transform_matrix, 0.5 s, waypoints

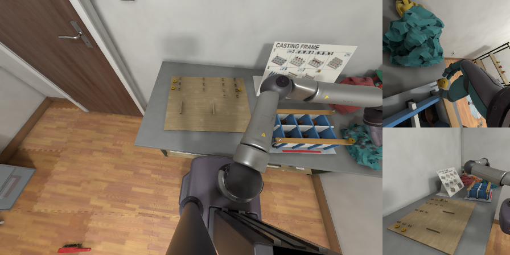R 315 -543 121, 1 1 -100, -62 -78 -2, 35, tips 15 22 124, 24 72 126, 6 72 125, -10 41 61, -22 40 55. Base. Camera 5 161 671, 44 6 -90, 14 -99 0
matrix: 0.783 -0.623 0.012 0.315 -0.623 -0.782 0.015 -0.543 0.000 -0.019 -1.000 0.121; gripper: 0.035; thumb: 0.015 0.022 0.124; index: 0.024 0.072 0.126; middle: 0.006 0.072 0.125; ring: -0.010 0.041 0.061; little: -0.022 0.040 0.055
base: 0.000 0.000 0.000

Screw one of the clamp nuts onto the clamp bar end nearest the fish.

matrix: 0.918 0.397 -0.003 0.316 0.397 -0.918 0.002 -0.544 -0.002 -0.003 -1.000 0.123; gripper: 0.034; middle: 0.006 0.071 0.125; ring: -0.010 0.041 0.065; little: -0.022 0.040 0.058
